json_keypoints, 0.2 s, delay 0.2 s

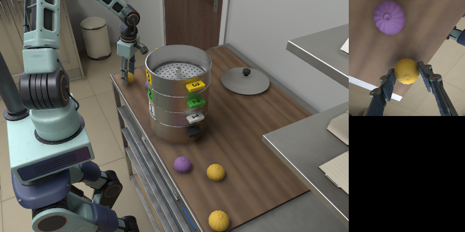R 352 320 55, -10 10 -99, -70 -71 0, 53. Base. Camera 71 -755 789, 32 68 -67, 90 -43 -1
{"arm": {"points": [363.5, 308.7, 174.1, 377.4, 346.2, 55.3, 326.3, 294.5, 55.2]}, "base": [0.0, 0.0, 0.000]}

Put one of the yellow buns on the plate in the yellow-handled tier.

{"arm": {"points": [362.8, 308.7, 249.0, 378.1, 347.6, 130.2, 324.4, 293.2, 130.1]}, "base": [-0.1, 0.2, 0.000]}
